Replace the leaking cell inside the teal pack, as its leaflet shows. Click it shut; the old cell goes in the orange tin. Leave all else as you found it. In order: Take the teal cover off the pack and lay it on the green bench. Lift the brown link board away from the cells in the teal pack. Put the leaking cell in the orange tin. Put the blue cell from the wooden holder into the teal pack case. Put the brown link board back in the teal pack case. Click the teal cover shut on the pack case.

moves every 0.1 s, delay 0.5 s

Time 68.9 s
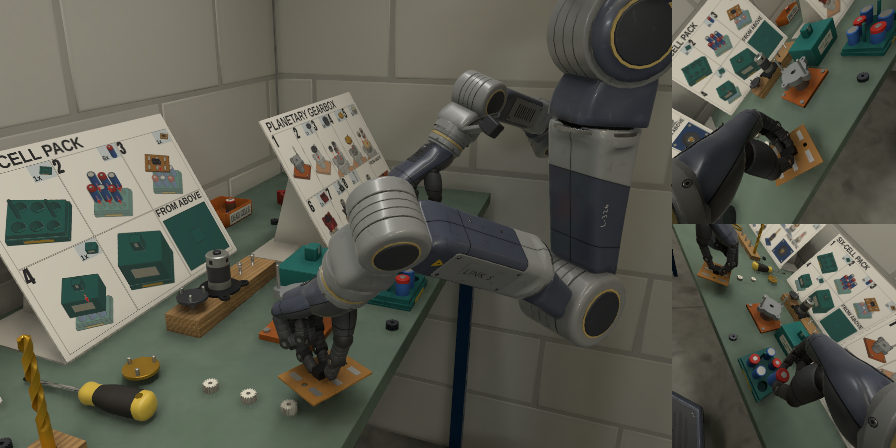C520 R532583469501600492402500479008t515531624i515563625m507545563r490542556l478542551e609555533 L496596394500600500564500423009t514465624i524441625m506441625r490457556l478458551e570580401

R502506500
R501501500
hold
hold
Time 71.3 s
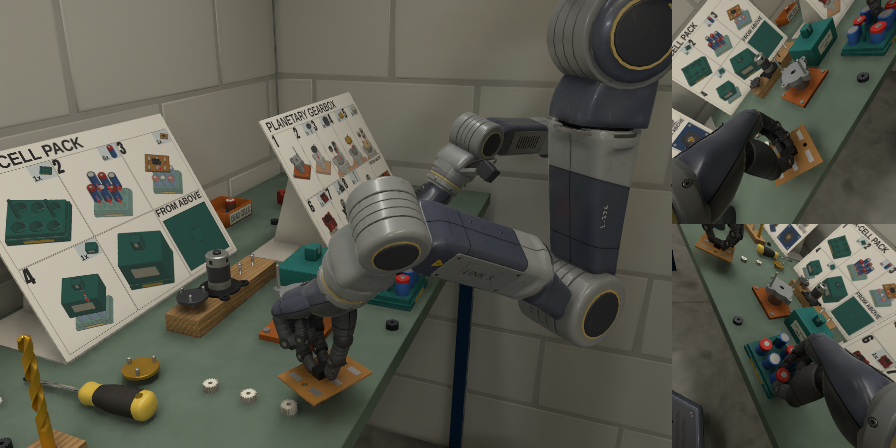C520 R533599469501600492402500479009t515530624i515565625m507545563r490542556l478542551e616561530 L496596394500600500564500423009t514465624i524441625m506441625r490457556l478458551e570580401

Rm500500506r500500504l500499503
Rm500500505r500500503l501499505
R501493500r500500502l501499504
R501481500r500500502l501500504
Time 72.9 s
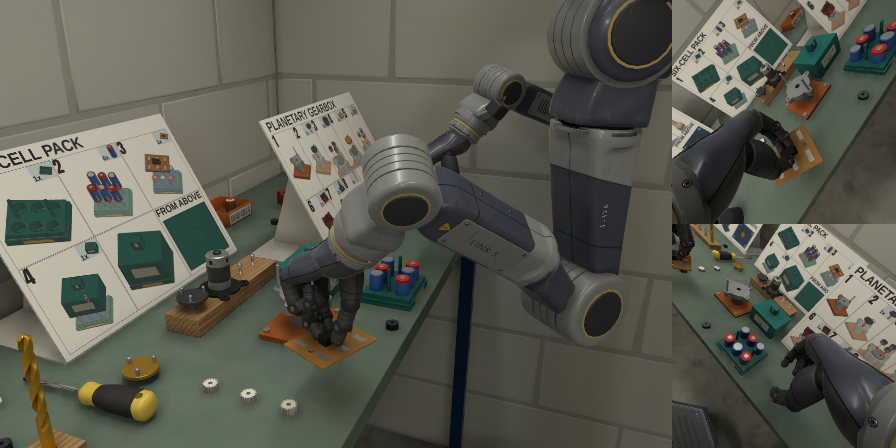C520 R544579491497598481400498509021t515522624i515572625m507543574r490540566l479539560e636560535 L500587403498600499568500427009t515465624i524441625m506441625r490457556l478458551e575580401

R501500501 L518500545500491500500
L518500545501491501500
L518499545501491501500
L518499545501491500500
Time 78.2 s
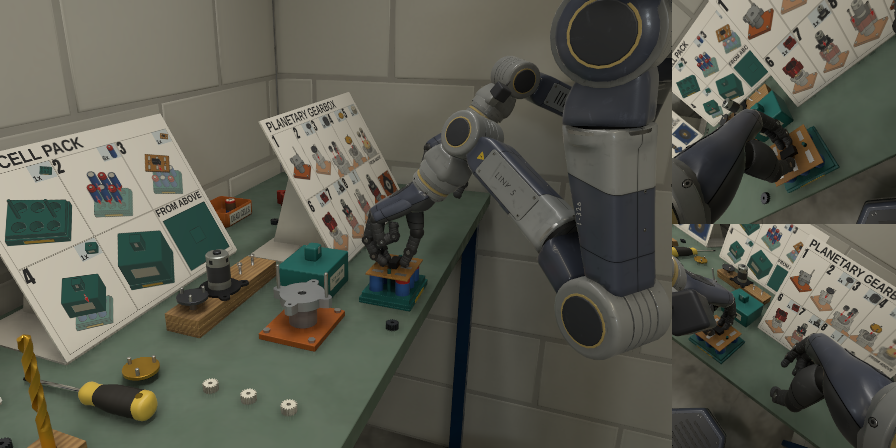C520 R551577502495597477403500523021t515522624i515572625m507543574r490540566l479539560e646560533 L525594464499600498592500460022t514471624i524435625m506434626r490458557l478459551e577579391

Lt500495501
Li500501500l500500501
L500494499t500495499i500502500m500502499
L500484499t500489498i500506499m500505498r500500497l500499498
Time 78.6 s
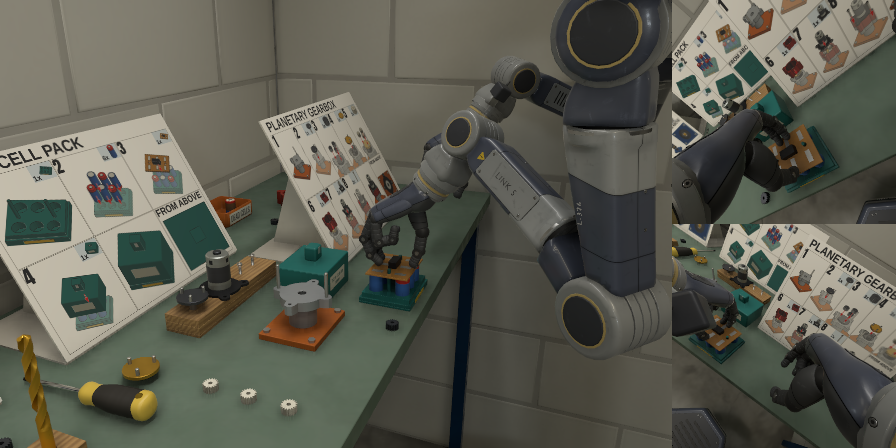C520 R551577502495597477403500523021t515522624i515572625m507543574r490540566l479539560e646560533 L525594464499600498592500460042t515484624i524426625m506428626r490459562l479461557e577579391

L498474500t500499500i500502500m500499500r499500500l500499500
L493467501r500500501l500500501
L481472502
L467484504
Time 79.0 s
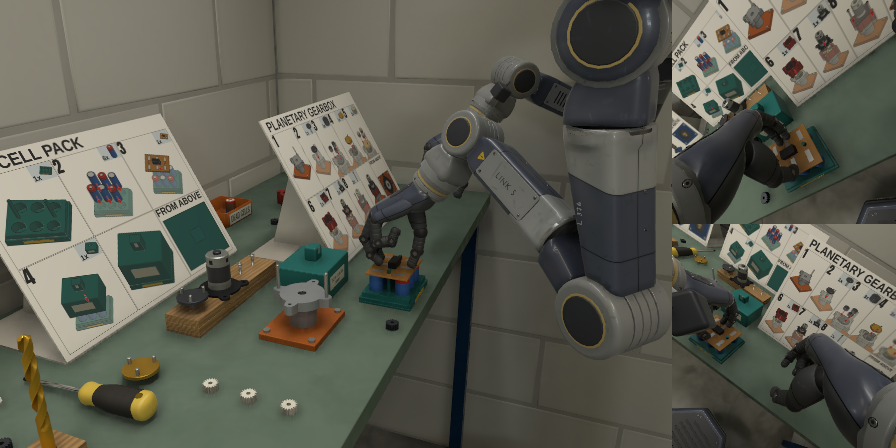C520 R551577502495597477403500523021t515522624i515572625m507543574r490540566l479539560e646560533 L525593464499600498592500460038t515480625i524426625m506428626r490460566l479461559e577579391

L458494505501500500500
L455498505
L457500504501500500500
L460500504
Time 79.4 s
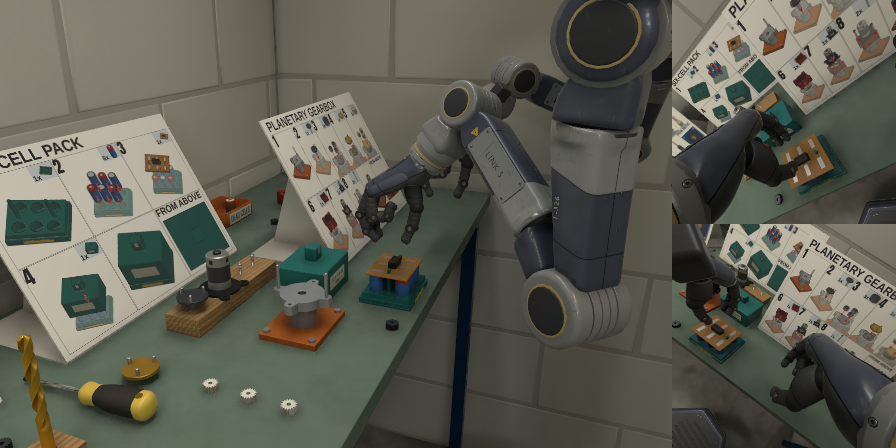C520 R551577502495597477403500523021t515522624i515572625m507543574r490540566l479539560e646560533 L522582465499600499592500460034t515477624i524428625m506428625r490460566l478461560e569580397

L469501503
L480505502
L490506501
hold
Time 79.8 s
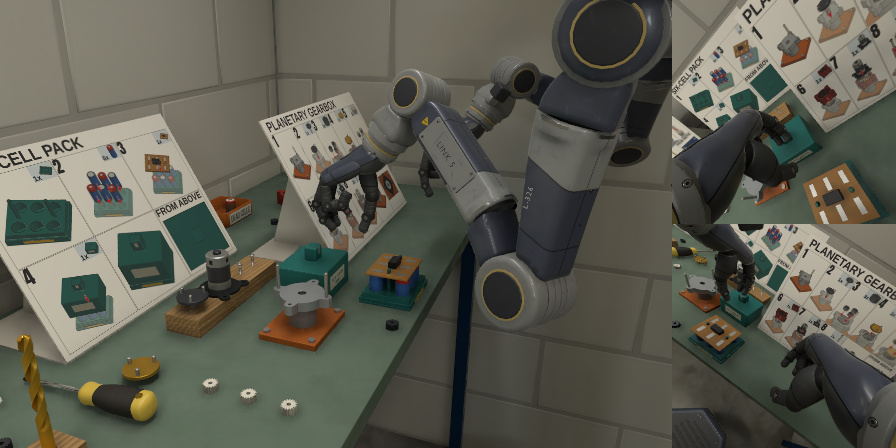C520 R550577502495597477403500523021t515522624i515572625m507543574r490540566l479539560e646560533 L501579468500600499592500460035t515478624i524428625m506428625r490460566l478461560e555578406

hold
L501500499501500500500
hold
hold
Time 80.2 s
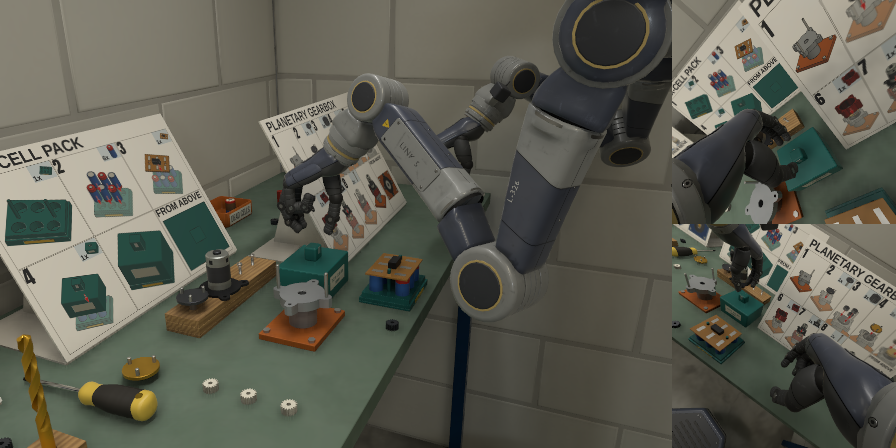C520 R550577502495597477403501523021t515522624i515572625m507543574r490540566l479539560e646560533 L491581470500600499592500460035t515478624i524428625m506428625r490460566l478461560e551577408

hold
L501507498
L502515497
L502518498
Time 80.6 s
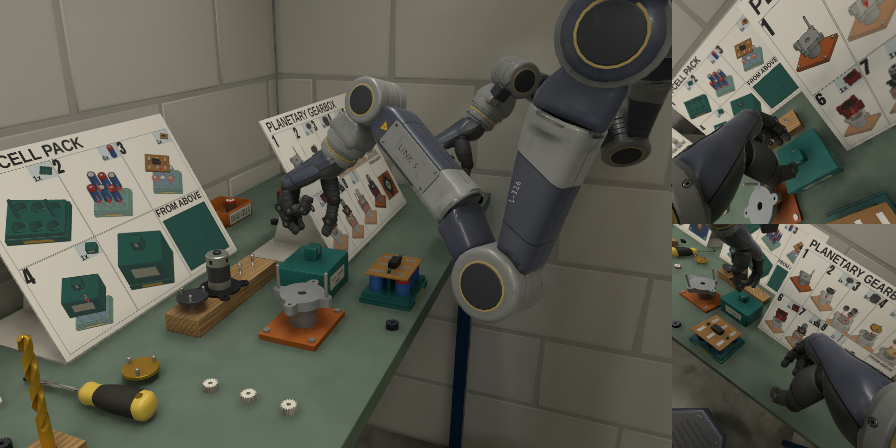C520 R551577502495597477403500523021t515522624i515572625m507543574r490540566l479539560e646560533 L491581470500600500592500460035t515478624i524428625m506428625r490460566l478461560e551577408

L501516499
L500513499
L501510499
L501505499
hold
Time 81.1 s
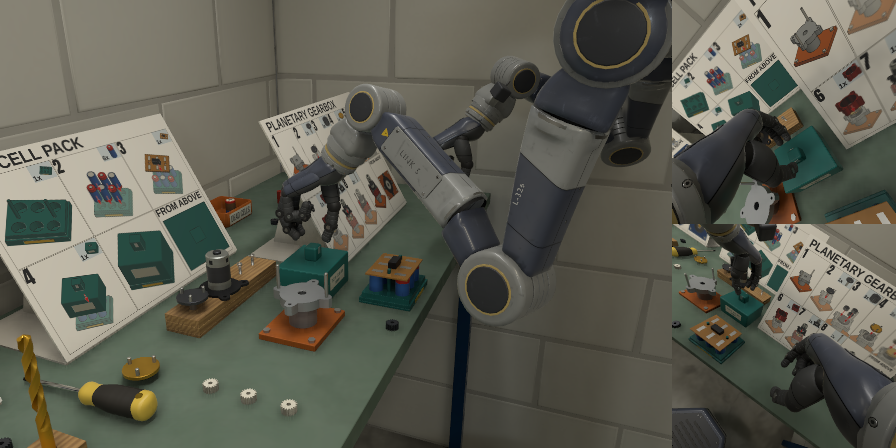C520 R550577502495597477403501523021t515522624i515572625m507543574r490540566l479539560e646560533 L491585469500600500592500460035t515478624i524428625m506428625r490460566l478461560e553578406

hold
Lt500496500i500504500m500504500
Lt500495500m500505500
Lt500495500i500505500m500505500
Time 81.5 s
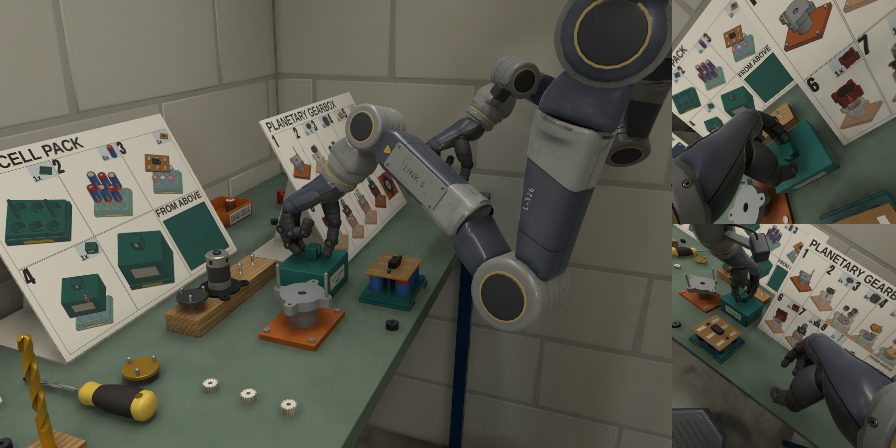C520 R550577502495597477403501523021t515522624i515572625m507543574r490540566l479539560e646560533 L491591469500600500592500460035t515478624i524428625m506428625r490460566l478461560e557579404

Lt500495500i500505500m500505500
Lt499496500i500505500m500505500
Lt499496500i500505500m500505500
Lt500498500i500503500m500505500
Lt500496499m500502499r500500499l501500499
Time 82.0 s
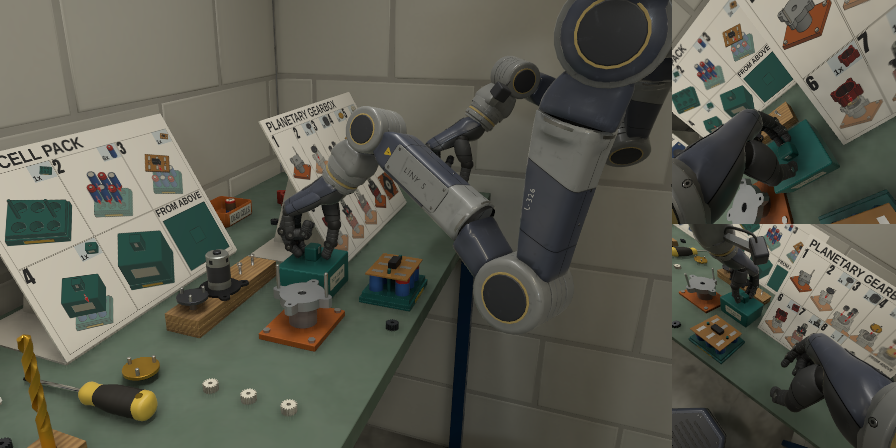C520 R550577502495597477403501523021t515522624i515572625m507543574r490540566l479539560e646560533 L491591469500600500592500460029t515475624i524431625m506431625r490460566l478461560e557579404

Lt501488496i499504498m500504497r500500497l501500498
Lt502481494i499508497m500507496l501500497
Lr500500497
Li499509498m499509497r500500497l501500497
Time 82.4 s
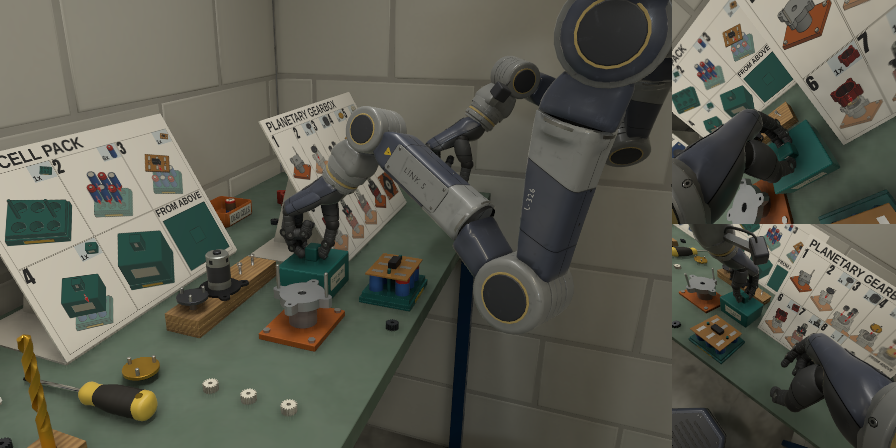C520 R550577502495597477403501523021t515522624i515572625m507543574r490540566l479539560e646560533 L491591469500600500592500460019t515471625i524437626m506437626r490460566l478461560e557579404

Lr500500497
Li498509497r500500497l500500498
Lt502482494r500500497l500500498
L501498499
L501489499r500499497l500499498
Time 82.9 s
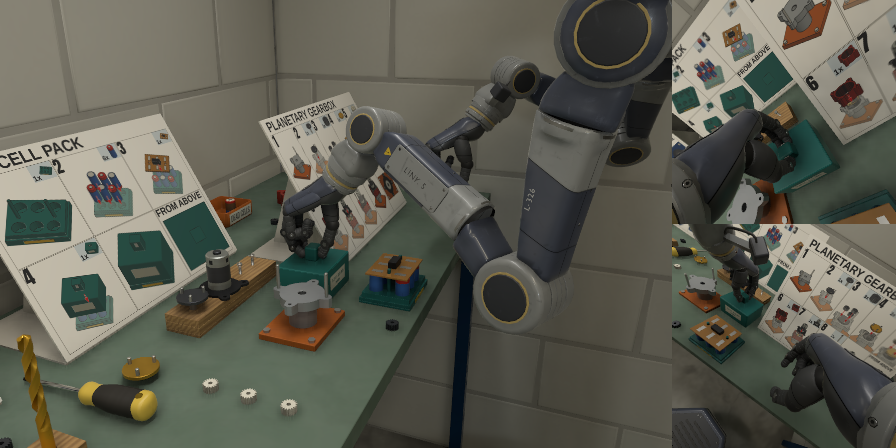C520 R550577502495597477403501523021t515522624i515572625m507543574r490540566l479539560e646560533 L491591469500600500592500460017t515469624i524437625m507437625r490460563l479461557e557579404

L500478500
L500470500
L501467499r499499499l500499499
L504468499
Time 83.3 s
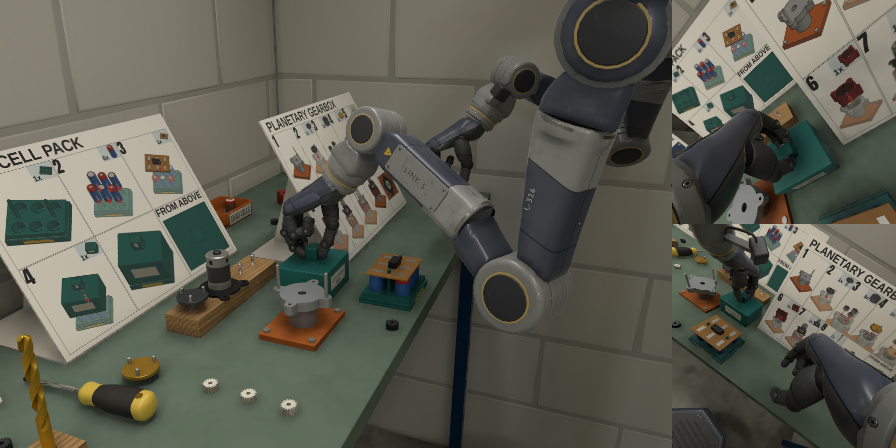C520 R550577502495597477403500523021t515522624i515572625m507543574r490540566l479539560e646560533 L491591469500600500592500460017t515469624i523437625m506437625r491460560l479461554e557579404

L509470498
L523480496r500498499l500499499
L537490495
L545496493
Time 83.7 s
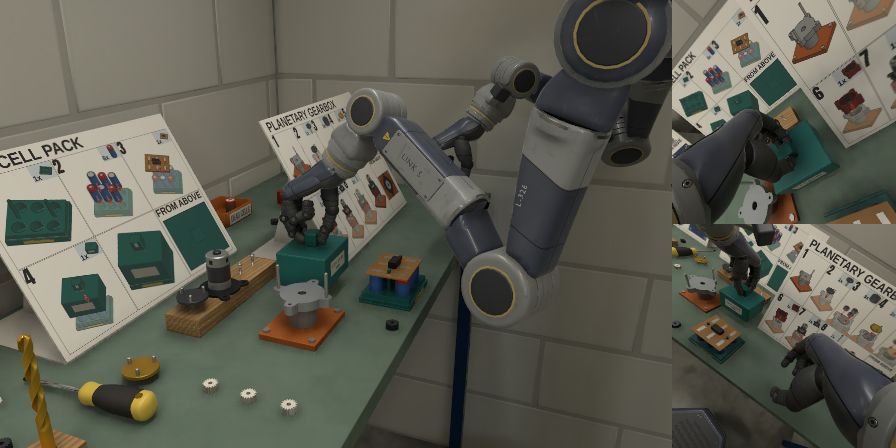C520 R550577502495597477403500523021t515522624i515572625m507543574r490540566l479539560e646560533 L491583469500600500592500460017t515469624i523437625m506437625r491459557l479460552e553577407

L548499493
L547500493
L542501494
L529506496
